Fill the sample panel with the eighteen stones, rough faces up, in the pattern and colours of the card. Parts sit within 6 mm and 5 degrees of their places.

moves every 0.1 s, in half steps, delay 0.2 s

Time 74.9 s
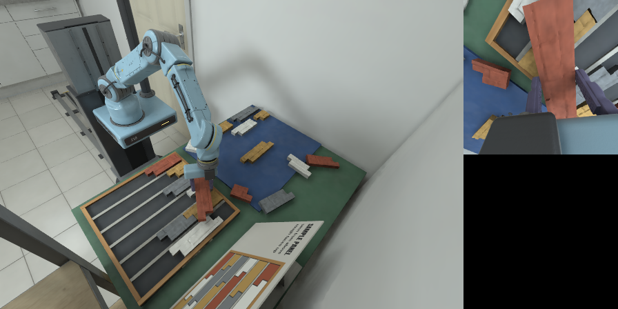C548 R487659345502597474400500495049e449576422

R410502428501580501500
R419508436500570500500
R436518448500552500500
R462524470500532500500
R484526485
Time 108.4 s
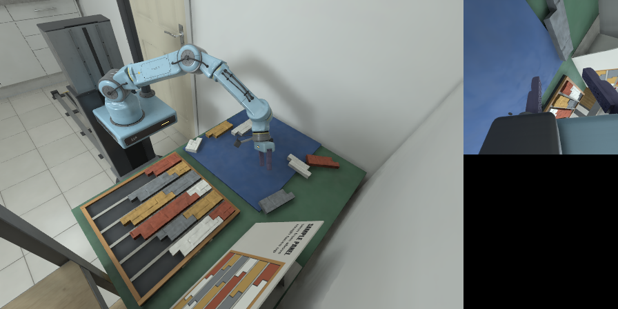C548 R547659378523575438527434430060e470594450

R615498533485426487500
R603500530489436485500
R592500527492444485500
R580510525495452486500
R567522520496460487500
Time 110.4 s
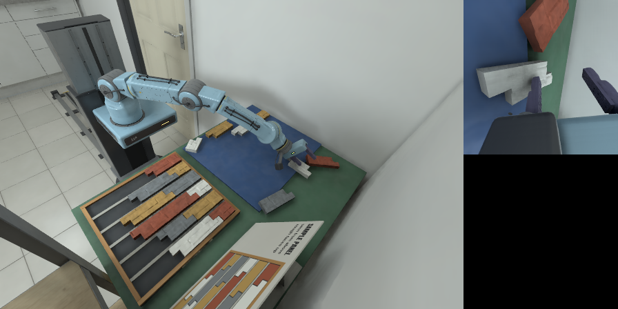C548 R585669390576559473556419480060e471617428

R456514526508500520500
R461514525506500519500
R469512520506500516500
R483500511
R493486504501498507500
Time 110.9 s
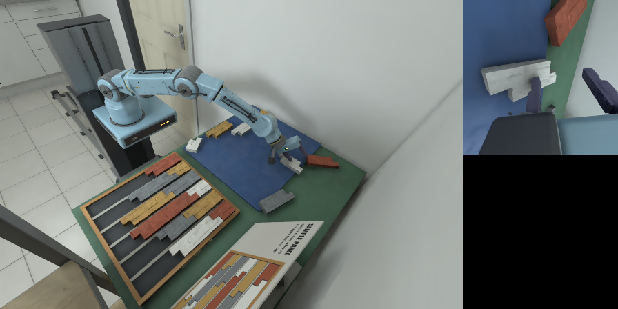C548 R575669395567570476566429476060e468604429

R499474501498494510500
R496472498495486518500
R493482498487476531500
R490490495480466540500
R489494497471462543500
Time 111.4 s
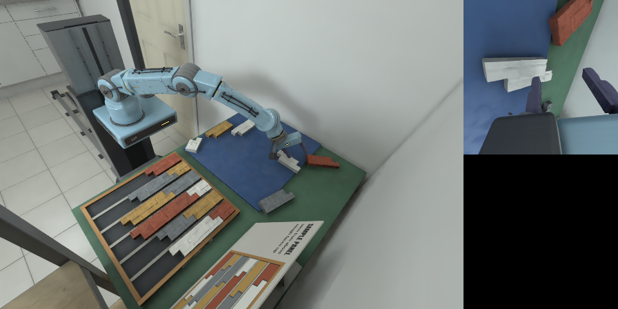C548 R574664396558579479578439487060e468605427

R486496494464460538500
R488496492460456534500
R488498490456454529500
R491500487452450525500
R495498488451450518500
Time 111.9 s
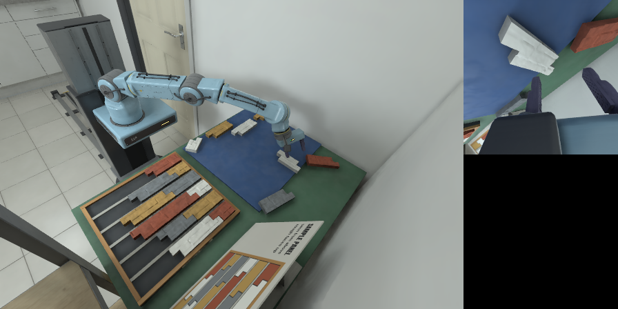C548 R571663394540586469589472536060e472614432

R496498487458456511500
R496502493466464507500
R496508496480480502500
R497512497
R499508496
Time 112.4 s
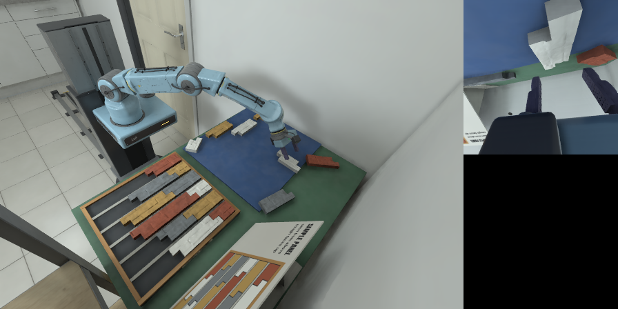C548 R569664391545577455571500571060e470604434

R499506499500500500500
hold
hold
hold
R503512500500496500500
R504524499500492500500
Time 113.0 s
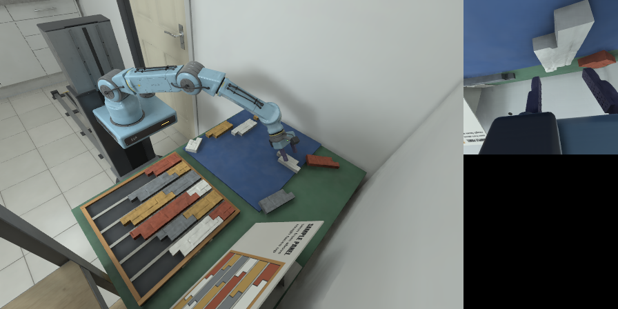C548 R569665391546577455570500571060e470604434

R504530499500492500500
R501524499
R500518500
R499512499
R500506500
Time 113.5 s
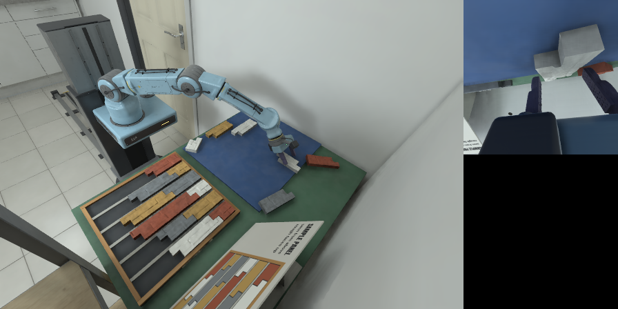C548 R570671391548577457567500574060e470607433

hold
hold
R500500500500500500483
hold
hold
hold
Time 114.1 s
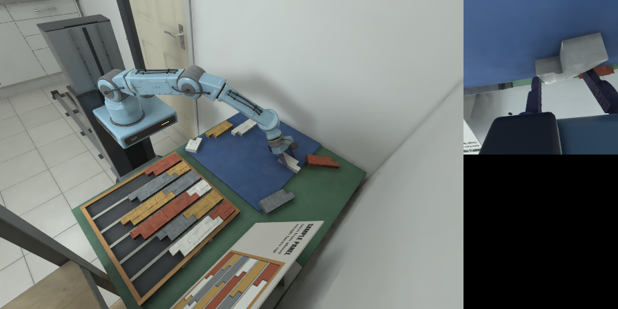C548 R570672391548577457567500574058e470607433

hold
hold
R500498500
R500484500500500500490
R499464499500504500500
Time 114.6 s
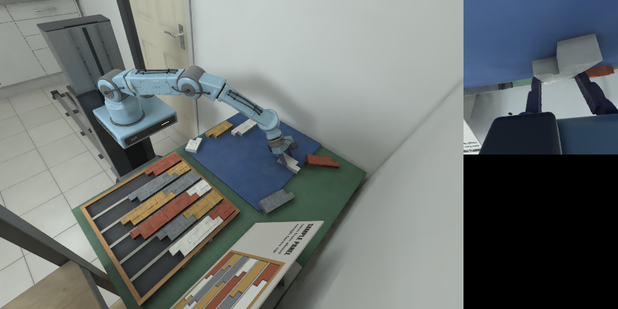C548 R570672391548577457567500574049e470607433

R483440494500522500500
R465432489500544500500
R434446482500564500500
R405470473500578500500
R391488470500584500500e500472541
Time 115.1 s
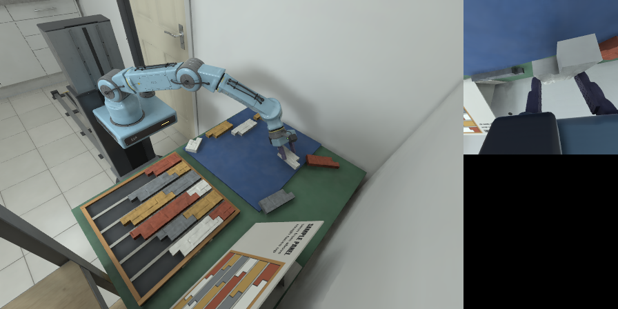C548 R562659388533577445585500552049e469599438

R392496474500586500500
R395500477499586501500
R398500477499586501500
R400502480501586501500
R406502483501586501500
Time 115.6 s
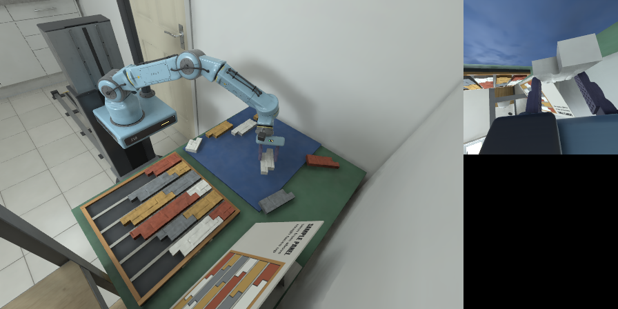C548 R534657380485577437597499476049e469596444

R407500485500584500500
R407502487500586500500
R406502492501584501500
R404502499501580501500
R395500507501578501500
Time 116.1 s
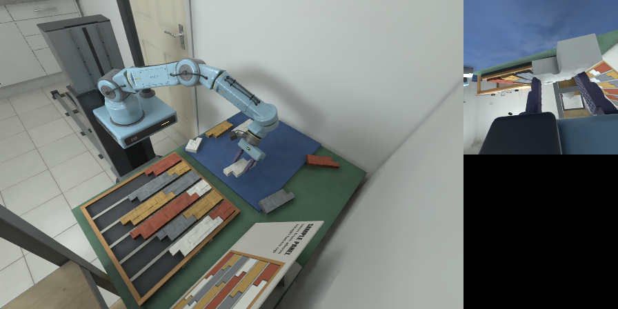C548 R509657376446577467552500415049e469600436

R391500511501578501500
R402500506501582501500
R420500495500586500500
R443500479500584500500
R453502470501586501500
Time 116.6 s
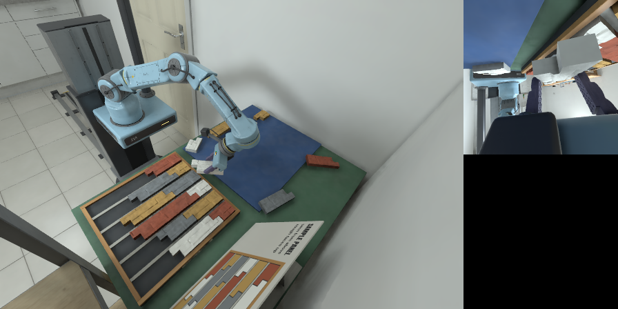C548 R483657377438577513480500402049e462592426

R452502468501584501500
R442500472500584500500e467492452
R432498479500584500500e467480467
R427500483500584500500e467474476
R424500480500584500500e467474479
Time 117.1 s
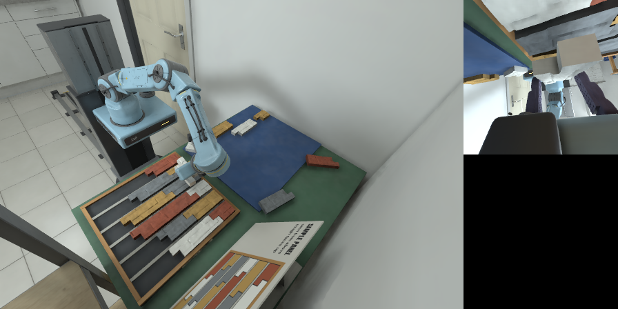C548 R469657370465577554416500446049e453591412

R423498478500584500500e470478479
R422500477500582500500e474484480
R418500475500582500500e475488479
R409500472500582500500e473492476
R408502470500580500500e473500470
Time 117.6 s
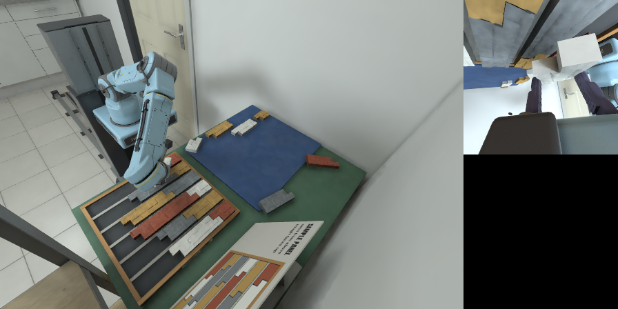C548 R447657364514577562402500522049e445586406

R421514472501568501500
R440524479501550501500
R467530487500530500500
R487526495
R497516500
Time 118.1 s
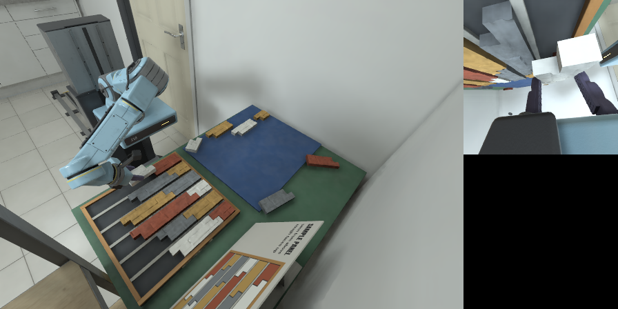C548 R429662357545577546429500570049e441589399

R500506500
hold
hold
R500500500
hold
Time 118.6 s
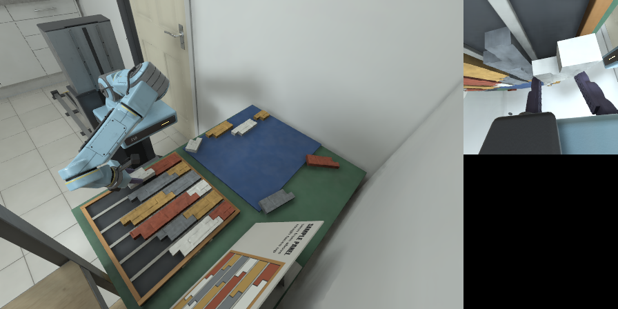C548 R429664357545577545429500570049e441590399

hold
R500504500
R500510500
R500518500
R499524501
R500522503
R503518503
R503512503
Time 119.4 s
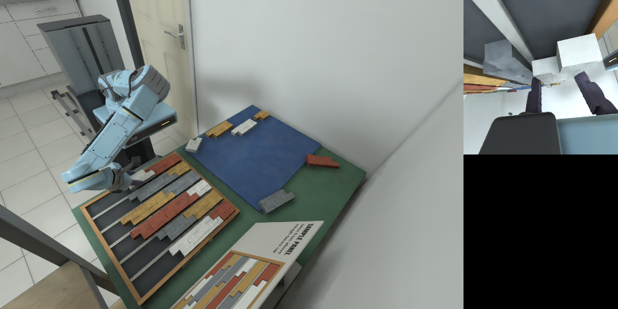C548 R429668357545577546429500570049e442594397

R500506500
R500502500
R500502500
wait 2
R500502500500500500514
R500502500500500500511
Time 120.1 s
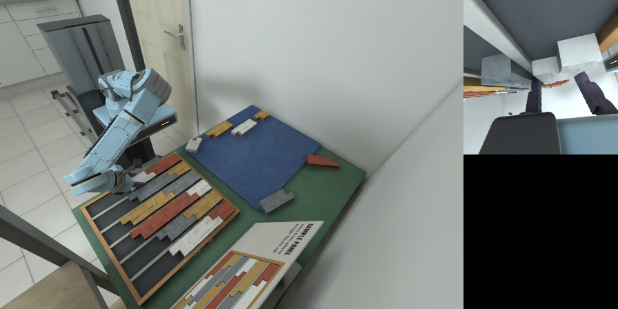C548 R429670358545577546429500570049e443595397

hold
hold
R500492500e503500503
R500476500e500486508
R509458510499492501500e500468521
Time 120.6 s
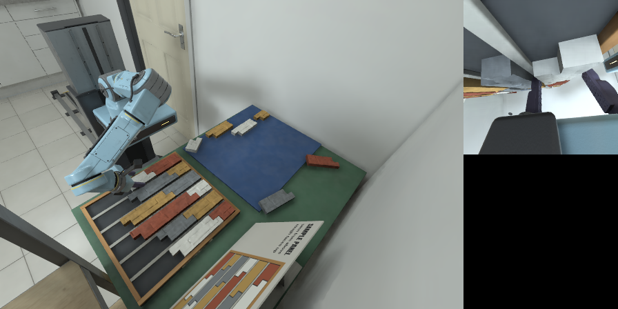C548 R429670357545577546429500570060e443595397

R523444528497480503500e510454540
R543452550494466505500
R563474572493456507500
R577494584491448505500
R581500589488442505500e558486604
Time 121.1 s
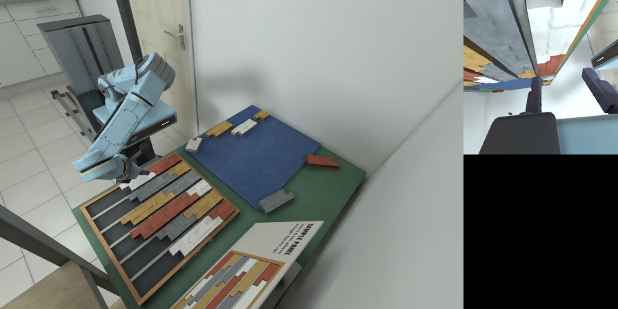C548 R438659368531580551415500552060e448585411

R580500587487440504500e555492610
R578502586487438504500e543492609
R578502586486434502500e535490612
R580502584486432499500e528492613
R580500584486432497500e519494610
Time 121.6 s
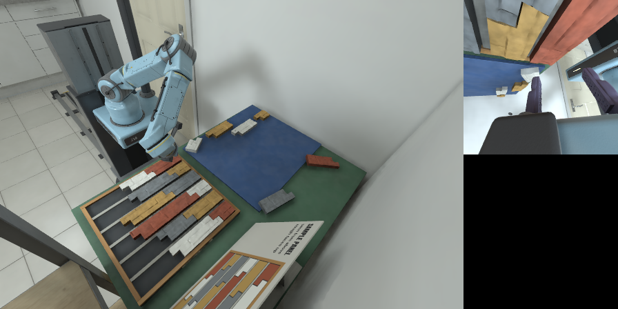C548 R459660391499587550400500497060e461581440

R580500581485432495500e511494604
R583500582486430494500e505494601
R583502582488430492500e500498595
R583502582488428490500e495498589
R584502583489428488500e491498582
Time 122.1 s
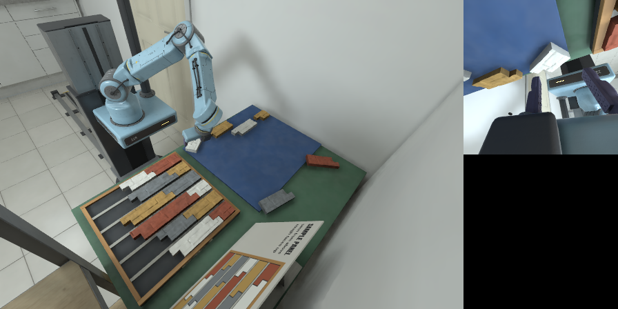C548 R481660414477593529423500436060e463580468

R587502583491428487500e490500572
R587502580492430485500e489502562
R587500583496430484500e491502552
R586500582498432483500e492504542
R587500583499434484500e496508534
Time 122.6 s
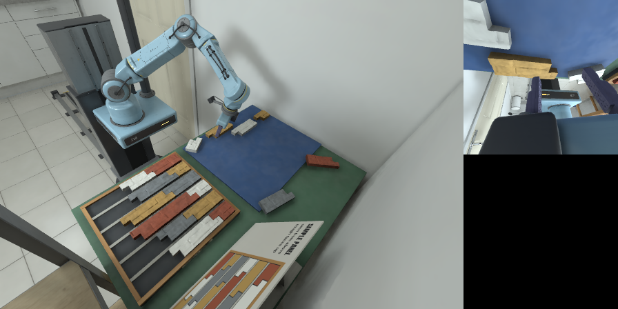C548 R504660437477597505480500402060e461580487

R588500585501436486500e500512524
R587502583503438486500e505516517
R588502585505440485500e509522510
R588500585505444487500e515528502
R590500586506446489500e523538495
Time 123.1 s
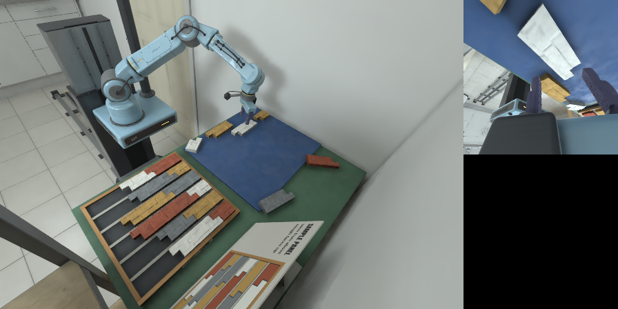C548 R528660460491600496540500408060e461584493

R577508576508454490500e527544491
R564518561507464493500e526550490
R544526539504476496500
R521530516503490497500
R506522503
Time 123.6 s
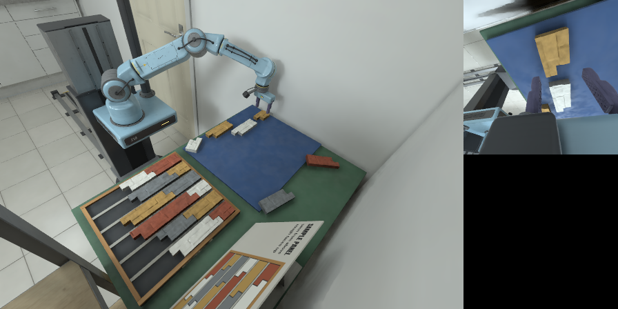C548 R547663479499600499573500431060e468596492

R501512499
hold
hold
hold
hold
R499512499
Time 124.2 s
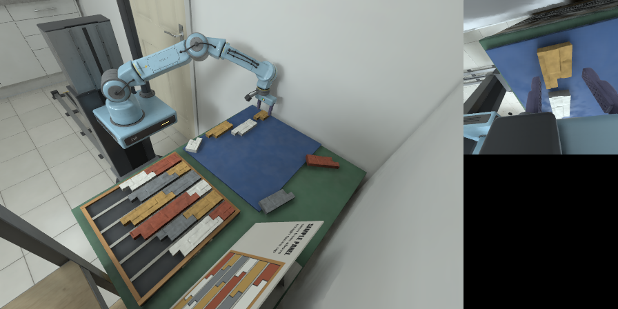C548 R547666480500600500573500432060e469598491

R497524500
R499530501
R500526500
R501518499
R500512500
